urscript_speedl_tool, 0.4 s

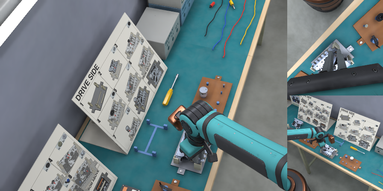R 54 1168 641, 0 100 0, -79 0 -61, 12. Camera 2014, -8 79 61, 99 10 0

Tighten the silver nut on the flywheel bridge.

speedl(in_tool([-0.002, 0.006, 0.001, 0.00, 0.00, 0.83]), a=5)
rq_move(240)
